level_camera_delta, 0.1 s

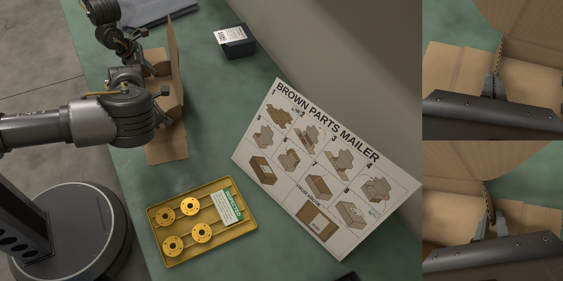R -143 865 664, 43 86 30, 56 1 -83, 16. L -212 858 883, 53 84 12, 23 0 -97, 2. Base. Camera 899, 0 83 56, 100 0 0

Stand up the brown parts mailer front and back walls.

R504478506499511500496 L500501500500500500498 B500500500
